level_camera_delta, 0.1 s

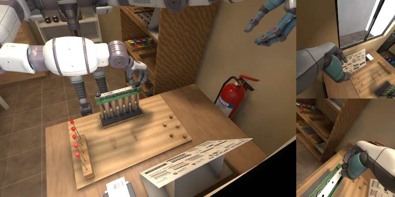R -39 560 678, 1 100 -1, 74 0 67, 29, tips 22 33 153, 33 82 155, 9 83 154. L 370 212 536, -53 85 4, -21 -18 96, 42, tips 22 -27 153, 30 -89 155, 6 -89 154. Base. Camera 807, 3 71 71, 100 -4 0

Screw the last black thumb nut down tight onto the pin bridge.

R499501501501491501493t500503500i500495500m500495500 L500499501500500500501t500500500i500501500m500499501 B500500500
